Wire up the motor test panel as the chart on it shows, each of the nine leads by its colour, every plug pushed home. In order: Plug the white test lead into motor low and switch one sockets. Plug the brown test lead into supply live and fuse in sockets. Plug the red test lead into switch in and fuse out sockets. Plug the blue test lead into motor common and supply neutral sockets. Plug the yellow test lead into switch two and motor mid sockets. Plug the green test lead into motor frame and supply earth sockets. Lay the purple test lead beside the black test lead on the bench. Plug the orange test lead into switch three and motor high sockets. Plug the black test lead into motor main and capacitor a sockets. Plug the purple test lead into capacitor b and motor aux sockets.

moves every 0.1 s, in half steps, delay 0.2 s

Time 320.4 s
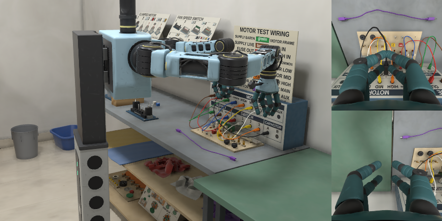C515 R595600617500600500450500587020t518482631i519518631m481518631r481482631e549548556 L564600685501600500450500587000t519504629i519494630m481488631r481509630e505555734

R497498537 L489498534500496500500 B498493493
R496498529 L491500527 B499495495
R499500520499498498500 L493500517 B500497497
R498500513 L496500512
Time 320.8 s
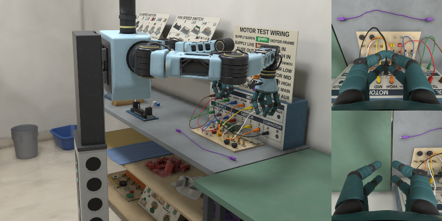C515 R595600618500600500450500587020t518482631i519518631m481518631r481482631e550547556 L564600686500600500450500587000t519504629i519494630m481488631r481509630e504555733

R497500514 L494500513500498500500 B500499499
R496498518502498499500 L491498516 B499497497
R494498524 L489498521 B499494495
R494498530502496499500 L488498526500496500500 B500492493
